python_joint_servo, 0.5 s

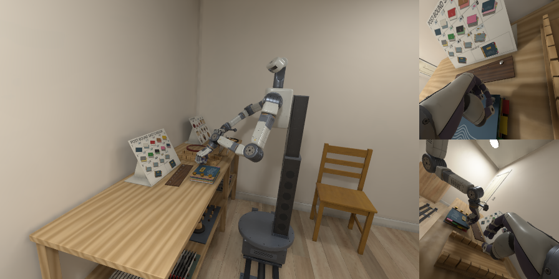R joints 61 48 -99 95 4 27 53, 480 -38 161, 12 64 -76, 13 75 65, 14, tips 15 32 124, 24 62 125, 7 61 125, -10 40 66, -21 39 59. L joints 10 28 -30 103 -5 -82 68, 507 261 43, 0 0 -100, -82 -58 0, 0, tips 17 -40 107, 19 -52 108, 6 -43 74, -10 -40 66, -21 -39 59. Torso joints 799. Base. Camera 41 1583 590, 29 -93 -25, -95 -31 5
right.servo_j([1.060, 0.830, -1.727, 1.655, 0.067, 0.478, 0.918])
right.gripper.move(0.014)
right.move_thumb(0.015, 0.032, 0.124)
right.move_index(0.024, 0.062, 0.125)
right.move_middle(0.007, 0.061, 0.125)
right.move_ring(-0.010, 0.040, 0.066)
right.move_little(-0.021, 0.039, 0.059)
left.servo_j([0.169, 0.495, -0.525, 1.793, -0.080, -1.428, 1.195])
left.gripper.move(0.000)
left.move_thumb(0.017, -0.040, 0.107)
left.move_index(0.019, -0.052, 0.108)
left.move_middle(0.006, -0.043, 0.074)
left.move_ring(-0.010, -0.040, 0.066)
left.move_little(-0.021, -0.039, 0.059)
torso.move(0.799)
base.move(0.000, 0.000, 0.000)

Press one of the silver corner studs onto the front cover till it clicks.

right.servo_j([1.062, 0.825, -1.729, 1.648, 0.067, 0.480, 0.921])
right.move_little(-0.021, 0.040, 0.059)
left.servo_j([0.164, 0.484, -0.531, 1.745, -0.093, -1.384, 1.204])
left.move_thumb(0.019, -0.049, 0.101)
left.move_index(0.021, -0.042, 0.102)
left.move_middle(0.007, -0.044, 0.069)
left.move_ring(-0.010, -0.040, 0.061)
left.move_little(-0.021, -0.039, 0.056)
